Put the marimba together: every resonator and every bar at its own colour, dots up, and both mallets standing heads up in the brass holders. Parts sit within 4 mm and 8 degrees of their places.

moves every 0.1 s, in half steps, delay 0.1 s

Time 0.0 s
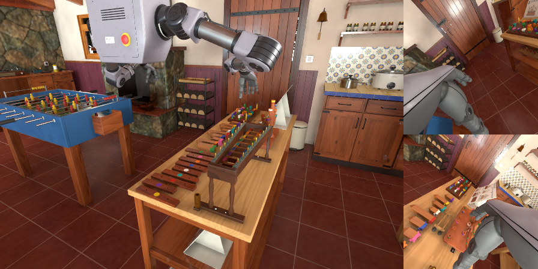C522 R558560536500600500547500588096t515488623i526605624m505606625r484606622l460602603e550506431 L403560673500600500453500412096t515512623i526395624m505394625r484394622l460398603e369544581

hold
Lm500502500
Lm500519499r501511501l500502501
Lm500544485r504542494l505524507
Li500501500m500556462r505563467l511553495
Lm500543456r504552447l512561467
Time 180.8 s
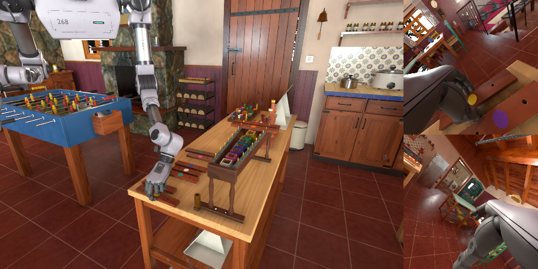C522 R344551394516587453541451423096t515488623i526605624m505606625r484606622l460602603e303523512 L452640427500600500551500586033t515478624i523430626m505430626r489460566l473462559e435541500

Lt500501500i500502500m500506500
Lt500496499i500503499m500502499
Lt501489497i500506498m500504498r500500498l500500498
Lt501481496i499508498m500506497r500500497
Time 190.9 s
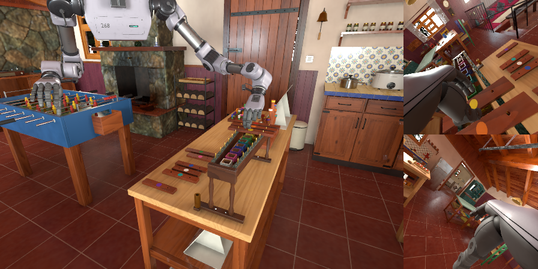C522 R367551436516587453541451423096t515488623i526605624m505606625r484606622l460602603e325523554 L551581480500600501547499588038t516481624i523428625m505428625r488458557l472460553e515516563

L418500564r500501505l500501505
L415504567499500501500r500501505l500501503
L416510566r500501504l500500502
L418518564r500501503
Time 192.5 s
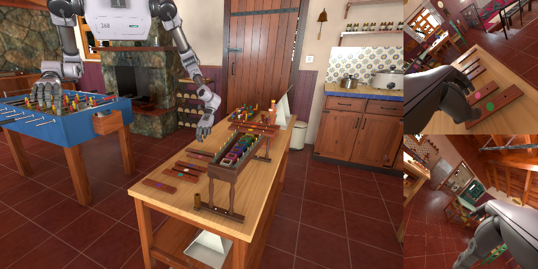C522 R366551436516587453541451423096t515488623i526605624m505606625r484606622l460602603e325523554 L499624522500600500546500589039t515481625i523426626m505426625r489460566l473462560e479525595

L497538503
L499520501
L500510500
hold
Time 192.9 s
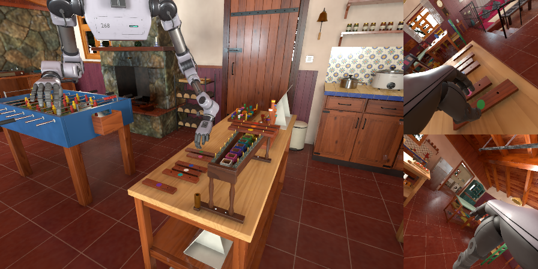C522 R366551436516587453541451423096t515488623i526605624m505606625r484606622l460602603e325523554 L498630522500600500546500589039t515481625i523426626m505426625r489460566l473462560e477528592

hold
hold
L501510501
L501524501
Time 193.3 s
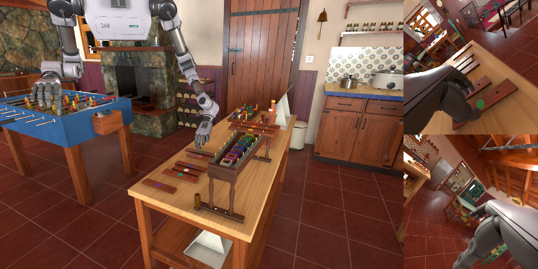C522 R366551436516587453541451423096t515488623i526605624m505606625r484606622l460602603e325523554 L498631522500600500546500589039t515481625i523426626m505426625r489460566l473462560e477528591

L501536501
L500538500
L500532500
L500524500
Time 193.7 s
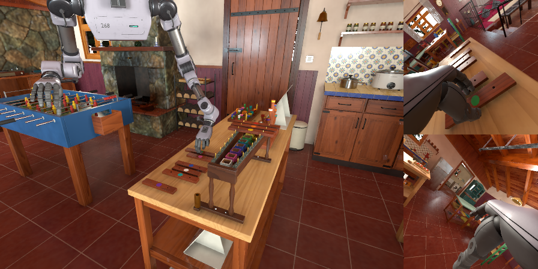C522 R366551436516587453541451423096t515488623i526605624m505606625r484606622l460602603e325523554 L499639522500600500546500589039t515481625i523426626m505426625r489460566l473462560e477531585

hold
hold
L499502501
Lt500495500i500504500m500503501
Lt500494500i499505500m500504501
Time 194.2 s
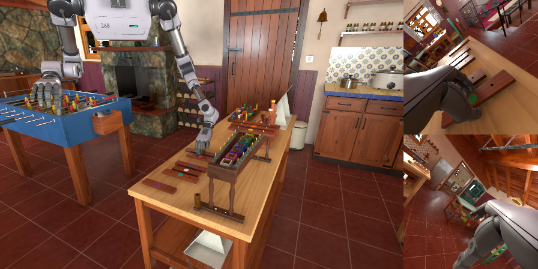C522 R367551436516587453541451423096t515488623i526605624m505606625r484606622l460602603e325523554 L499640522500600500546500589038t515480625i523427626m505427625r489460566l473462560e477532584

Lt500494500i499505500m500505500
Lt500494500i499506500m500506500
Lt500495499i500503500m500503499
Lt500489497i500505499m500505498r500500498l500500498
Lt501482495i499508498m500508497r500500497
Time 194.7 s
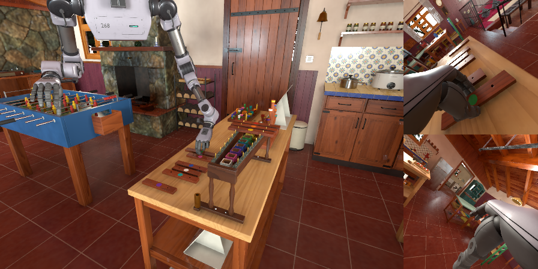C522 R366551436516587453541451423096t515488623i526605624m505606625r484606622l460602603e325523554 L499640522500600500546500589030t515476625i522431626m505431626r489460565l473462559e477532584

Lt501481494i499509497l500500497
Lt502481495i499510497m500510497r500500497
Lr500500497l500500498
Ll500500498
